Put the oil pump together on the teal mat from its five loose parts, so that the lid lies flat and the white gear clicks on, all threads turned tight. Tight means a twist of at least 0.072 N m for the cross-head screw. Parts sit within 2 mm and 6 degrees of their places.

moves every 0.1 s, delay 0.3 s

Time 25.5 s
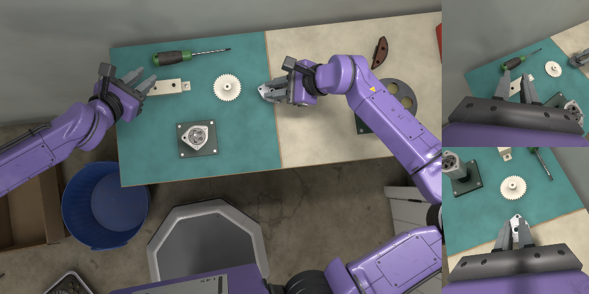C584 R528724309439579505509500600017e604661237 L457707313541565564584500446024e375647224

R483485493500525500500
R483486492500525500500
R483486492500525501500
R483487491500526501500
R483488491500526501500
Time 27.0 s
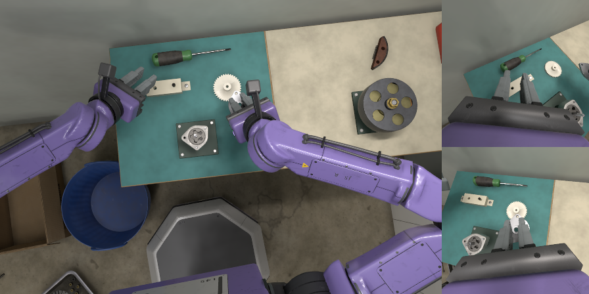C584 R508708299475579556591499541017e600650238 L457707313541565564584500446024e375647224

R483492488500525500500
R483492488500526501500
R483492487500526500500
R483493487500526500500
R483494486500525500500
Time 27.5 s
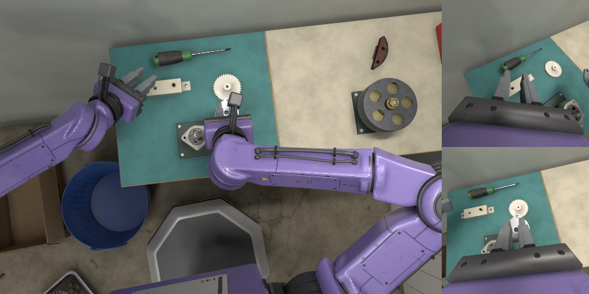C584 R502704294497579562600499506017e585638248 L457707313541565564584500446024e375647224

R483495486500525500500
R483495485500525500500
R482496485500525500500
R481498485500524500500
R481501485500521500500
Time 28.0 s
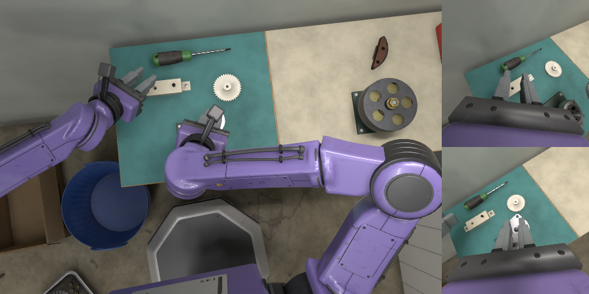C584 R495702289519579559595499470017e565630255 L457707313541565564584500446024e375647224

R484507487500516500500
R488512491500510500500
R493512495
R497508498
hold
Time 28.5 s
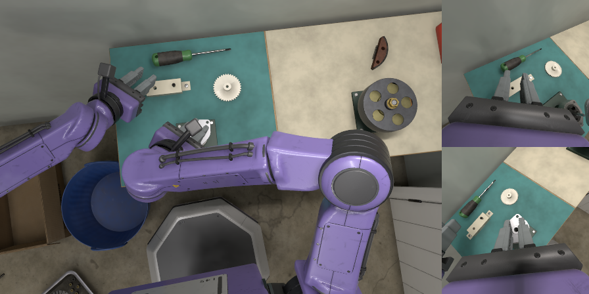C584 R487702283536579550582499442017e547628258 L457707313541565564584500446024e375647224

R500501499
hold
hold
hold
R500505500
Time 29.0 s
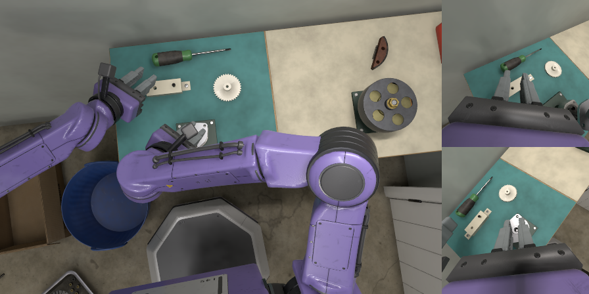C584 R486705282537579549580499440017e543630259 L457707313541565564584500446024e375647224

R500510500
R500515500
R500516500500501501500
R500516500
R500514500
R500511500
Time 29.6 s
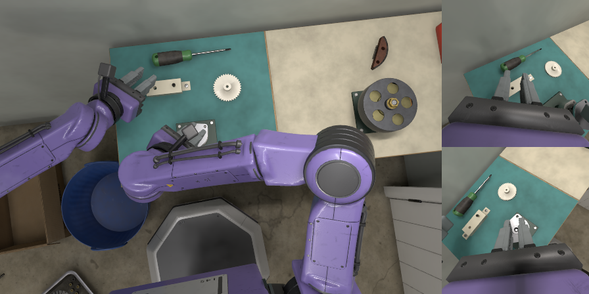C584 R486708282538579549580499440017e542631260 L457707313541565564584500446024e375647224

R500508500
hold
hold
hold
hold
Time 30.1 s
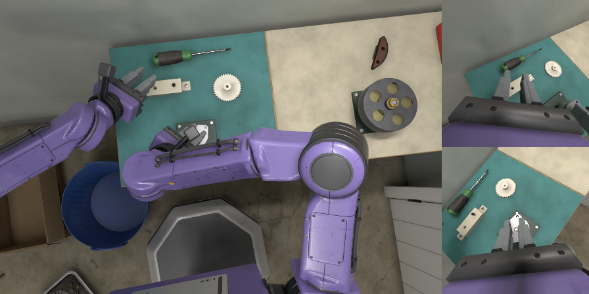C584 R486714282537579549580500440017e541634262 L457707313541565564584500446024e375647224

R500501500
R500502500
hold
R500501500501500500513
hold
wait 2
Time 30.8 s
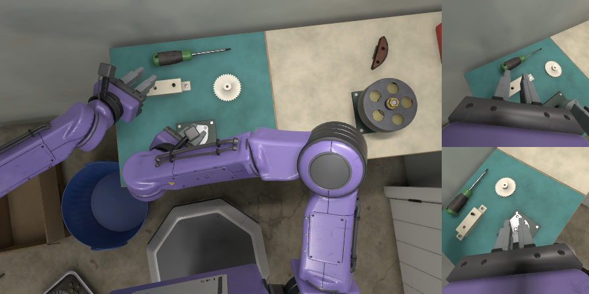C584 R486714282537579549580500440017e541635262 L457707313541565564584500446024e375647224

R500499499
R500493499
R501486500
R502477504499501501500
R504474508499503503500
R507479516497506506500
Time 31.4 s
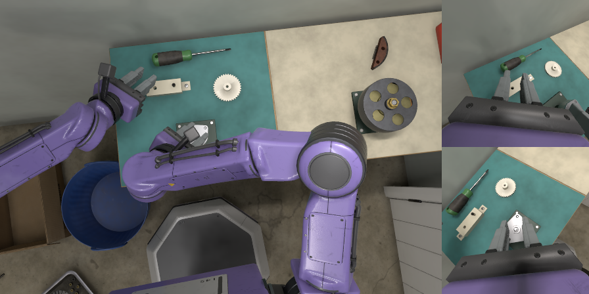C584 R486714282537579549580500440030e541635262 L457707313541565564584500446024e375647224

R509487523497510510500
R511496528495513513500
R511501531495516515500
R512505532495517516500
R512507532495517516500 L501500500
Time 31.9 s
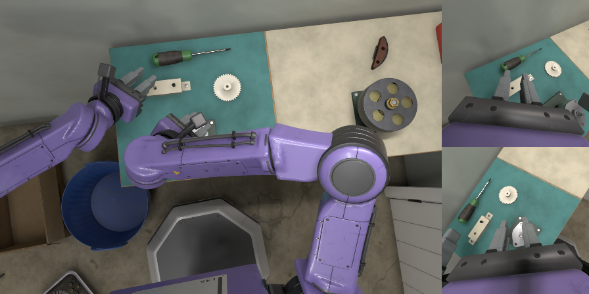C584 R488705287535583544575504434030e547632260 L457707313541565564584500446024e375647224

R512508532495517516500 L505502500
R512508532495516516500 L511505501500498500520
R512509532495516516500 L518509502500494500500
R511509532494516516500 L524513503500490500500
R511508532494517516500 L526516503500487500500
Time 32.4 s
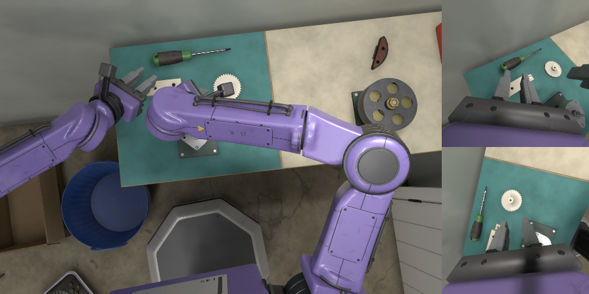C584 R493708300524592530555512418030e559640263 L458707313541565564584500446024e375647224

R511508532495517516500 L526519503500487500500
R511507532495516515500 L519517502
R511506531496514514500 L511516501501495500500
R510505527497510510500 L504511500
R507503522499506507500 L500507500
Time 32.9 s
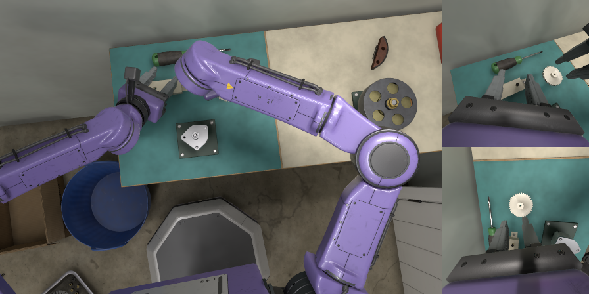C584 R497711314508598518531515406030e566649264 L468713315531565569591499459044e383650232

R505502514
hold
hold
R500499500500500500500
hold
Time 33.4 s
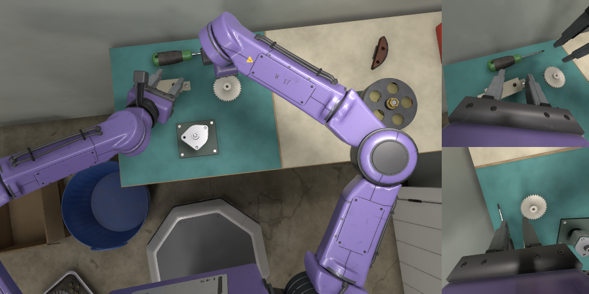C584 R500713323498599514518514403030e568655265 L469717315529564571592500462044e386652234

hold
R500500500 L502506500500500500481
L504512500
L504517500
L502517500
L501513500
hold
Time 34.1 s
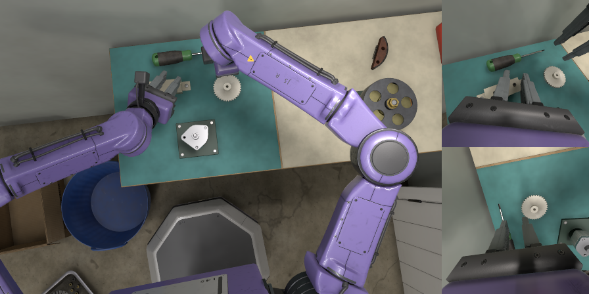C584 R500713324497599514518514403030e568655265 L470718315530564571592500462025e387653235

L500503500
hold
hold
L500500500500500500475
hold
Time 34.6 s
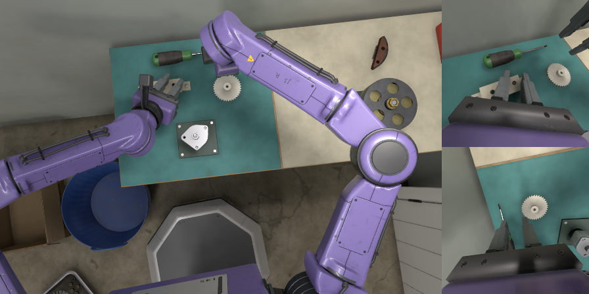C584 R500713324497599514518514403030e568655265 L471723315530564571592500462025e388656236

hold
hold
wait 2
L500494500
L500487499
L501479497500501500500
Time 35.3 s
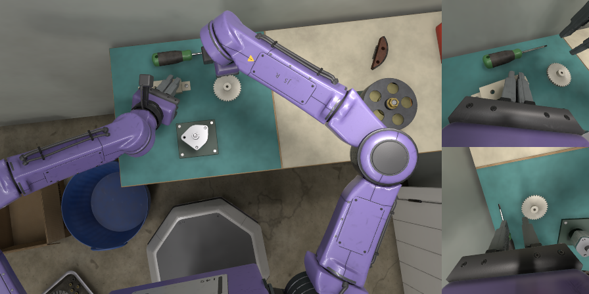C584 R500713324497599514518514403030e568655265 L471724315530564571592500462007e388657236

L502474492500503500500
L505471481499508500500
L508470469500514500500
L511472458500520500500
L512475452500523500500
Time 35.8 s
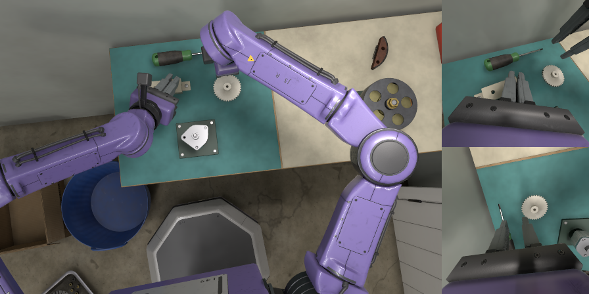C584 R500713324497599514518514403030e568655265 L471717314531564570592500460007e387653235

L513479448499525500500e480479477
L513484447499525500500
L513490449499523500500
L512497453500519499500
L508505465500513499500
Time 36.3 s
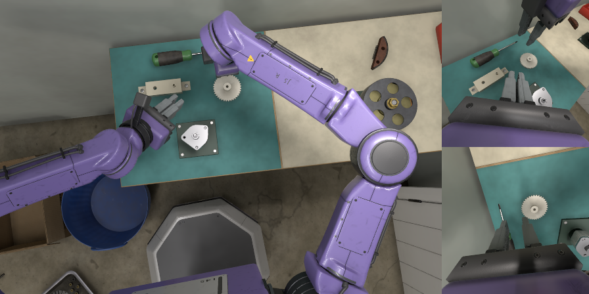C584 R500713324497599514518514403030e568655265 L476706296549565559577500436007e379645227

L505511477
L502512490
L501509496
hold
L500502499500501500500
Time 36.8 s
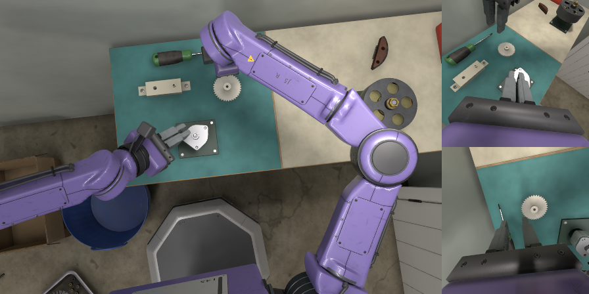C584 R500713324497599514518514403030e568655265 L480706281561564547561500421007e374643222

hold
L500500500
hold
hold
L501502500
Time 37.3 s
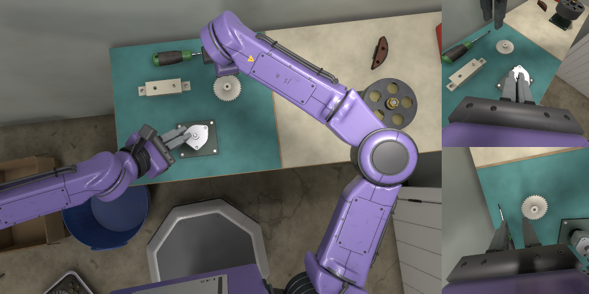C584 R500713324497599514518514403030e568655265 L480708280561564546561499420007e374644222

L501505500500500501500
L500507500
L500507500
L500506500
L500505500
hold
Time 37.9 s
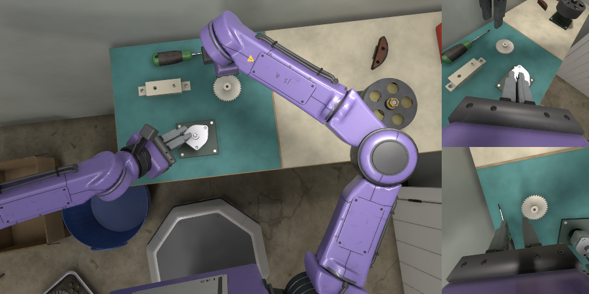C584 R500713324497599514518514403030e568655265 L480709280561565546561500420007e375645223

hold
hold
hold
L500502499
L500503499
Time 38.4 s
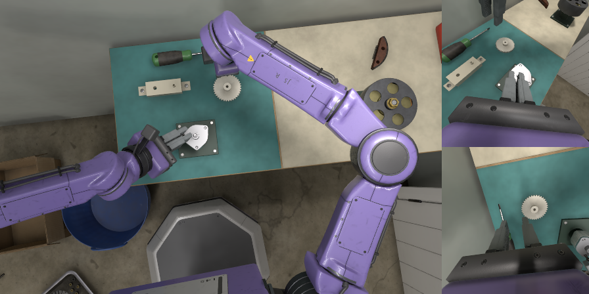C584 R500713324497599514518514403030e568655265 L480711280561565546561500420007e375646223

L500505499
L500505500
hold
L500502500500500500510
hold
hold
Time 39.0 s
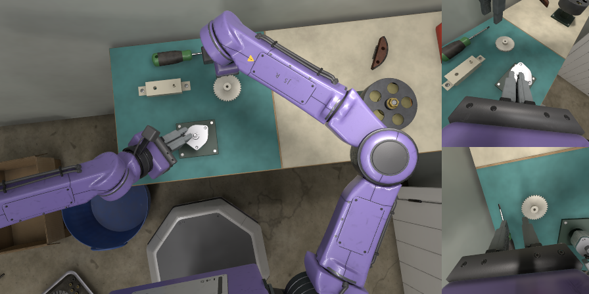C584 R500713324497599514518514403030e568655265 L480713280561565546561500421008e375647224

hold
R499500500 L500499500
R494500502 L500493500
R487501504500501500534 L499485500500499500500
R476502509 L499475499497497499500
R465504513 L498468499494495498500
R454507517 L497468498489491496500
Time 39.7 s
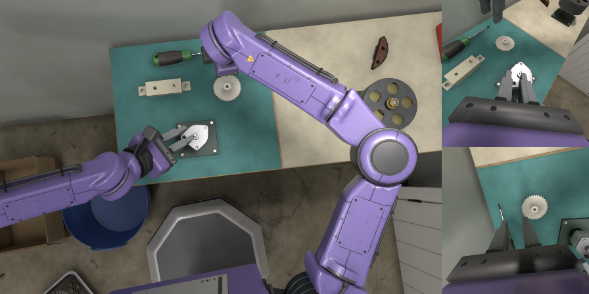C584 R500713324497599514518514403030e568655265 L480713280561565546561500420017e375647224

R448510519 L495471498485489495539
R450515518 L495475497482487494500
R457519515 L495477497481486493500
R472519510 L495478496481486493500
R485517506 L495478496481485493500
